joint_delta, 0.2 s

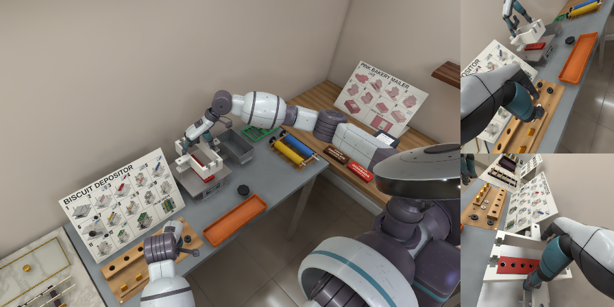R joints 82 24 -69 72 85 -64 -25, 810 18 1059, -1 -1 -100, 39 92 -2, 75, tips 22 -7 153, 22 121 154, 8 56 79. L joints 11 51 0 124 63 -75 -10, 523 332 993, 1 0 -100, -79 61 -1, 11, tips 21 -36 153, 23 -80 155, 9 -54 93. Torso joints 555. Base. Camera 27 564 2052, 50 -47 -73, -66 -75 4

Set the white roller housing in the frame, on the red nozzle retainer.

R487499496498495513494485t500546501i504452499m500499501 L498500501501500500500501t499500499i499500500m500500500 B500500500
